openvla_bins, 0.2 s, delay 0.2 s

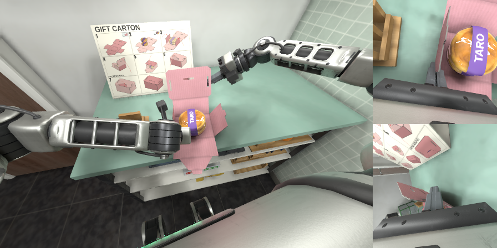R 92 -175 519, -77 30 57, 64 32 70, 0. L -47 43 457, -2 8 100, 100 -3 3, 1. Base. Head -19 50. Camera 1195, 0 -64 -77

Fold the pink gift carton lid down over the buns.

132 148 107 110 135 123 1 128 128 128 128 128 128 0 128 128 128 128 128
